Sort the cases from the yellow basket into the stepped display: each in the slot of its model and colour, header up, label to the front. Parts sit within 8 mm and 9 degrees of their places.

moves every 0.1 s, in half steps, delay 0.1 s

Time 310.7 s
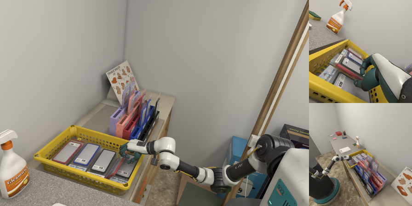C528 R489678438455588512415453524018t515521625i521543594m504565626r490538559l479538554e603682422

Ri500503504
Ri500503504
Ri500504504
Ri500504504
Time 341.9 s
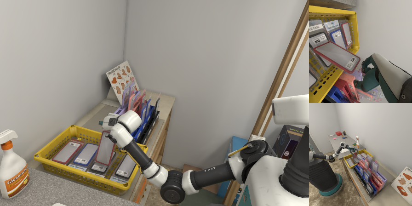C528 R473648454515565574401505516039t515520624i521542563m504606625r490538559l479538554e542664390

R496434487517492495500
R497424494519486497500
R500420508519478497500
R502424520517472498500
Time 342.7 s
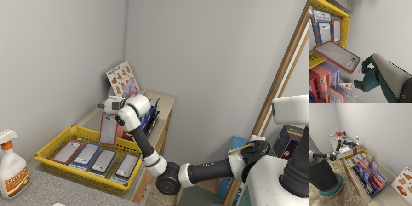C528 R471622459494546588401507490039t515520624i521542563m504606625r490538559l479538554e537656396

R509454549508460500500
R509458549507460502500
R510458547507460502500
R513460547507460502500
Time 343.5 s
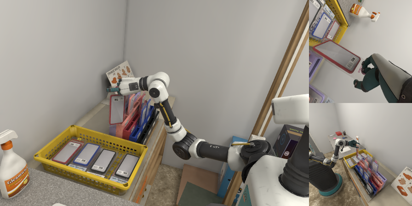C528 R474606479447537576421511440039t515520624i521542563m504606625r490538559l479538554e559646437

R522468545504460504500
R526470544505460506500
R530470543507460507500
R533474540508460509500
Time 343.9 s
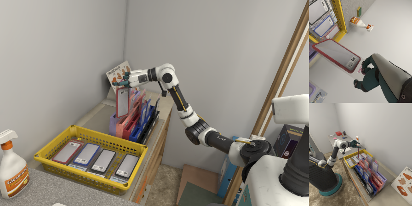C528 R477600489427532560440512421039t515520624i521542563m504606625r490538559l479538554e572634449

R533476537507460510500
R536478535508462512500
R534482529507466510500
R531484523507472510500
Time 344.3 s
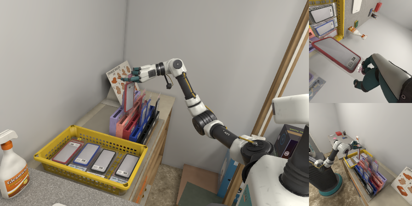C528 R483595496411524540463513408039t515520624i521542563m504606625r490538559l479538554e578624454

R522490513504480507500
R514492506503488506500
R507494499
R504496496500498500500
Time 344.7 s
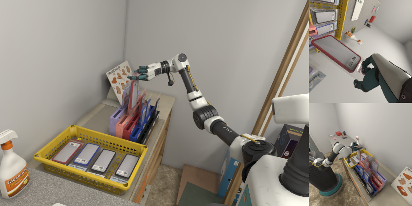C528 R488593500405517526476514404039t515520624i521542563m504606625r490538559l479538554e577618455

hold
hold
hold
hold
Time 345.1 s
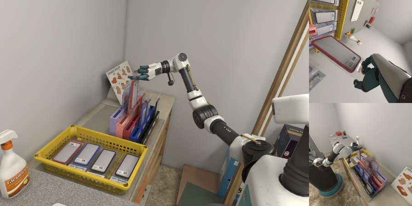C528 R488593500405517525477514404039t515520624i521542563m504606625r490538559l479538554e577618455

hold
R503496495
hold
R503496495
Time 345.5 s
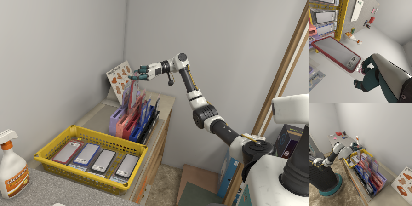C528 R488593500405517525477514404039t515520624i521542563m504606625r490538559l479538554e577618455

hold
hold
hold
R501506499500498503500
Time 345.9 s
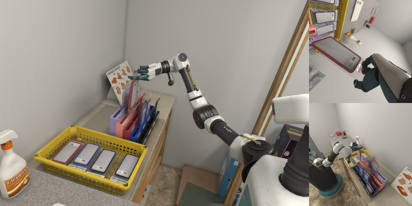C528 R488593500405517525477514404039t515520624i521542563m504606625r490538559l479538554e577618455

R501518501500496503500
R501538507498494504500
R499554511495492507500
R501570513494494508500
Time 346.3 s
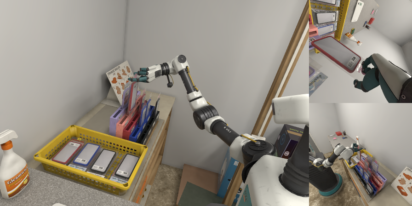C528 R488597501404516523479513403039t515520624i521542563m504606625r490538559l479538554e578619455

R502576511493496507500
R505570509493498504500
R505558506494498503500
R504540502
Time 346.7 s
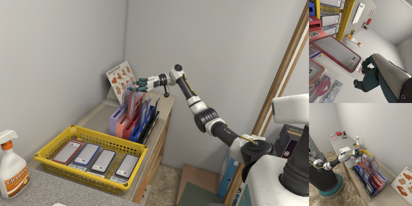C528 R487612504403512519482507402039t515520624i521542563m504606625r490538559l479538554e580623455

R503524497497500500500
R503508497
R504502496
hold
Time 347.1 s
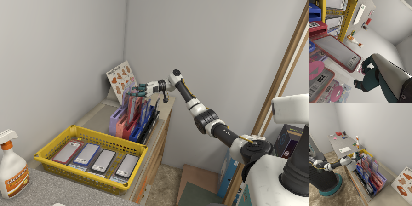C528 R488619505402512518482505402039t515520624i521542563m504606625r490538559l479538554e580624455

R503496495
hold
hold
hold
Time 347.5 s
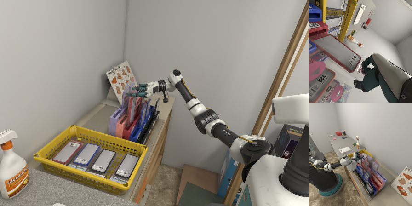C528 R488619505402512518482505402039t515520624i521542563m504606625r490538559l479538554e580624455

hold
R505496493
R503498492
R505502493
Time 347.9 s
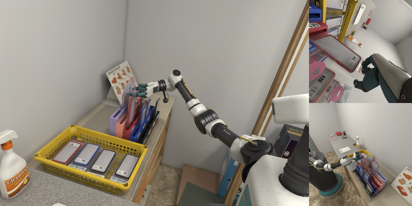C528 R488619505402512518482505402039t515520624i521542563m504606625r490538559l479538554e581624455

R503506495
R503508495
R503510495
R503506497
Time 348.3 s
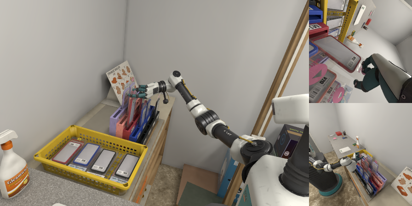C528 R488621505402512518482505402039t515520624i521542563m504606625r490538559l479538554e581625455

R504504502
R503502497501500499500
R502504493504500499500
R502504487506500497500
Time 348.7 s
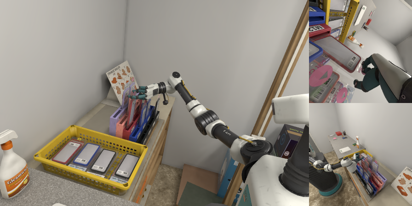C528 R488623505402513518482505402039t515520624i521542563m504606625r490538559l479538554e581625455

R501504486507500499500
R499502484507500499500
R499502484
R501502486504500499500
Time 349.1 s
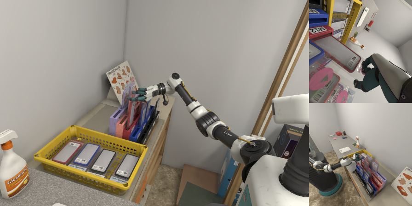C528 R488625504403513519482510402039t515520624i521542563m504606625r490538559l479538554e583627455

R499502487506500497500
R499504487
R498504489503500500500
R499506490
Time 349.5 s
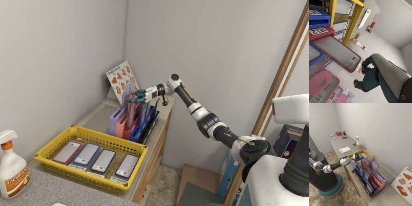C528 R487626502403514519483513402039t515520624i521542563m504606625r490538559l479538554e585629455

R500508492503500500500
R502508493
R502506496
R503508497
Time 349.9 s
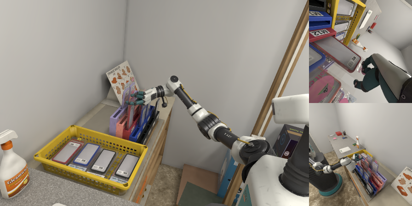C528 R486628501403513519483514403039t515520624i521542563m504606625r490538559l479538554e586630455

R503508497
R504508496
R503508495
R504508496
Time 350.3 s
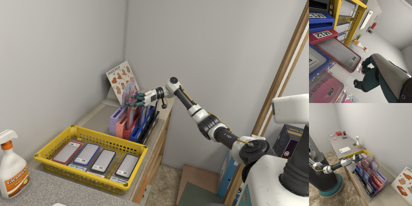C528 R487631501403513519483514403039t515520624i521542563m504606625r490538559l479538554e586631455

R504508496
R504508496
R503508495
R503508495
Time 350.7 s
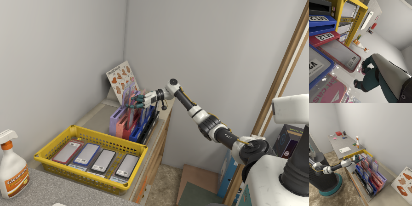C528 R487633501403513519483514403039t515520624i521542563m504606625r490538559l479538554e587632454

R503508495
R504508496
R503506497
R502504496
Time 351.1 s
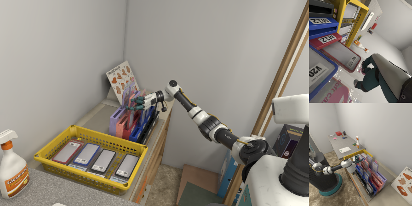C528 R487636501403513519483514403039t515520624i521542563m504606625r490538559l479538554e588633454

R502504496
R503504495
R502496496
hold
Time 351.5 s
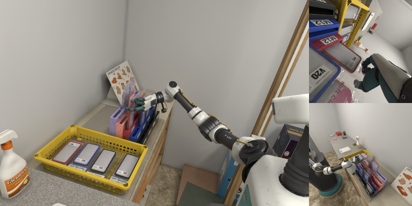C528 R487637501403513519483514403039t515520624i521542563m503606625r490538559l479538554e587633454

hold
R502496496
hold
hold
Rt501495500m500505500
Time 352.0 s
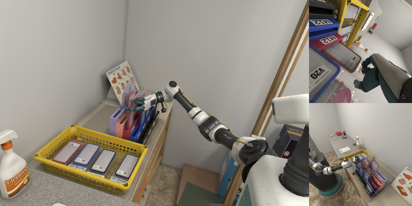C528 R487637501403513519483514403039t515520624i521542563m503606625r490538559l479538554e587633454

Rt502484500m500509498
Rt503483500m500510498
Rt502486500m500509498
Rt499497500m500502500
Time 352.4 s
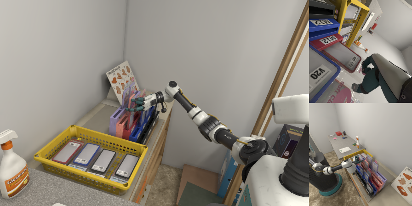C528 R487637501403513519483514403058t517505624i521542563m503615624r490538559l479538554e587633454

Rt498503500m501498501
Rt498505500m501496501
hold
hold
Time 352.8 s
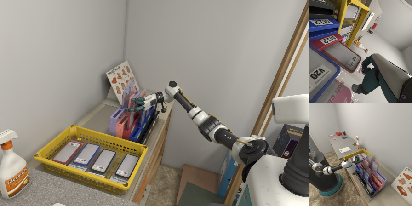C528 R487637501403513519483514403056t515507624i521542563m504614624r490538559l479538554e587633454

hold
R509474495
R516452491
R529426487499500499500
R536418484496502496500
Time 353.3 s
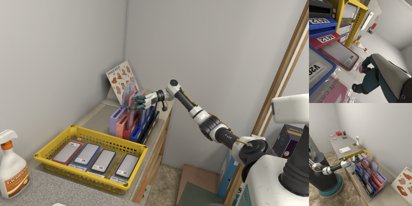C528 R488633501403513519483514403055t515507624i521542563m504614624r490538559l479538554e589631455

R525422477488508489500
R503438473480514480500
R482458473476516476500
R467476476473518476500
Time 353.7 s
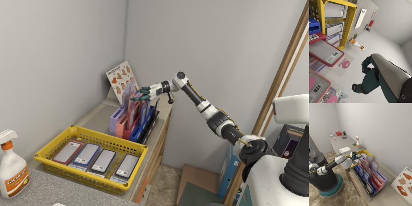C528 R493619497405522523478508403055t515507624i521542563m504614624r490538559l479538554e596626457

R460490479473520476500
R459494481473520476500
R459498481474520477500
R460504482474520477500
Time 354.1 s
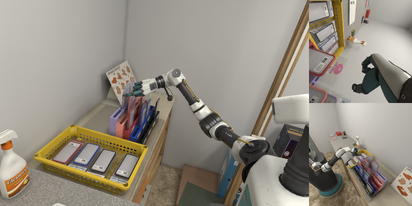C528 R486617494414543529466495406055t515507624i521542563m504614624r490538559l479538554e586629455

R458510486474522477500
R457512490474522477500
R455516492476524479500
R455520492477524477500
